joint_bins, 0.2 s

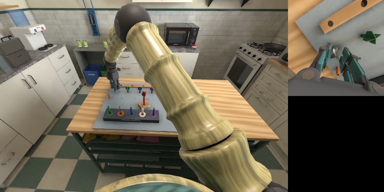R joints 121 -6 4 68 0 -53 78, 930 -112 63, -1 0 -100, -94 -34 1, 34. Torso joints 678. Base. Head -23 41. Camera 128 -33 635, 70 -29 -66, -38 -92 0

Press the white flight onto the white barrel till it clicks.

127 128 128 128 128 129 128 78 128 128 128 128 128 128
